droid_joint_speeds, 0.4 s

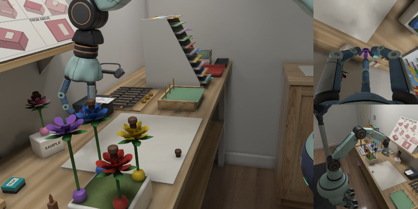R joints -7 39 77 4 45 -86, 634 91 966, 21 9 -97, -1 100 9, 30, tips 0 -22 147, 20 12 147, -20 12 146. Torso joints 284. Base. Camera 191 677 1236, 34 -87 -36, -94 -33 -7

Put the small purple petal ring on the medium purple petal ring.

[-0.30, -0.35, 0.18, -0.23, 0.09, 0.59, 0.80, 0.000, 0.000, 0.000, -0.002, 0.003, 0.001, -0.001, -0.002, 0.001, 0.000, 0.000, 0.000, 0.000]
